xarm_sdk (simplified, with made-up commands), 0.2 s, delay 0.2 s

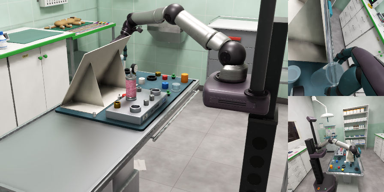R 695 -216 119, 0 0 -100, 55 83 0, 67, tips 15 6 125, 24 88 126, 6 89 125, -10 40 66, -21 39 59. Base. Camera -77 1448 635, 32 -87 -37, -94 -35 0
arm.set_servo_cartesian([694.8, -215.9, 119.0, 179.9, 0.1, 146.5])
arm.set_gripper_position(597)
arm.move_thumb(14.9, 5.7, 124.6)
arm.move_index(23.7, 87.8, 125.5)
arm.move_middle(6.3, 88.5, 125.4)
arm.move_ring(-9.5, 40.0, 65.9)
arm.move_little(-21.1, 39.4, 59.5)
base.move(0.0, 0.0, 0.0)

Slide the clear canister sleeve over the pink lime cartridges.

arm.set_servo_cartesian([695.3, -215.2, 117.7, 179.9, 0.2, 146.5])
arm.set_gripper_position(520)
arm.move_thumb(14.9, 9.7, 124.6)
arm.move_index(23.7, 83.8, 125.5)
arm.move_middle(6.3, 83.5, 125.4)
arm.move_ring(-9.5, 39.9, 65.9)
arm.move_little(-21.5, 39.3, 59.1)
base.move(0.0, -0.1, 0.0)
